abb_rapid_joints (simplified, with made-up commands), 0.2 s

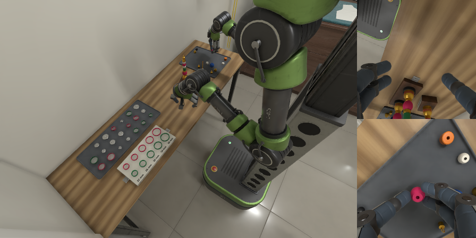R joints 15 -1 109 -14 -69 -159, 494 -361 893, 1 0 -100, -81 58 -1, 14, tips 0 -16 145, 12 15 147, -12 15 146. L joints -13 -25 135 -12 -69 -140, 376 144 936, 10 -25 -96, 93 37 0, 71, tips 0 45 145, 12 -43 146, -12 -43 147. Torso joints 683. Base. Camera 29 603 1629, 38 -42 -82, -82 -57 -8
T_ROB_R: MoveAbsJ [15.4,-1.5,108.9,-14.0,-69.2,-159.2], v10, fine, tool0;
T_ROB_R: g_MoveTo 13.9;
T_ROB_R: Set_thumb [0.0,-16.2,145.4];
T_ROB_R: Set_index [11.5,14.6,146.7];
T_ROB_R: Set_middle [-11.5,15.1,146.4];
T_ROB_L: MoveAbsJ [-12.5,-24.9,135.0,-11.5,-68.8,-140.1], v10, fine, tool0;
T_ROB_L: g_MoveTo 71.2;
T_ROB_L: Set_thumb [0.0,45.0,145.3];
T_ROB_L: Set_index [11.5,-43.5,146.4];
T_ROB_L: Set_middle [-11.5,-43.3,146.9];
Set_torso [683.3];
Set_base [0.0,0.0,0.0];

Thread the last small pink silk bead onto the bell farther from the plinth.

T_ROB_R: MoveAbsJ [6.8,-4.3,118.7,-15.7,-77.3,-157.2], v300, fine, tool0;
T_ROB_R: g_MoveTo 10.5;
T_ROB_R: Set_thumb [0.0,-14.4,144.8];
T_ROB_R: Set_index [11.5,13.0,146.1];
T_ROB_R: Set_middle [-11.5,13.6,145.8];
T_ROB_L: MoveAbsJ [-12.5,-24.8,134.9,-11.5,-68.9,-140.1], v10, fine, tool0;
T_ROB_L: g_MoveTo 71.7;
T_ROB_L: Set_thumb [0.0,44.6,145.2];
T_ROB_L: Set_index [11.5,-43.2,146.4];
T_ROB_L: Set_middle [-11.5,-43.2,146.8];
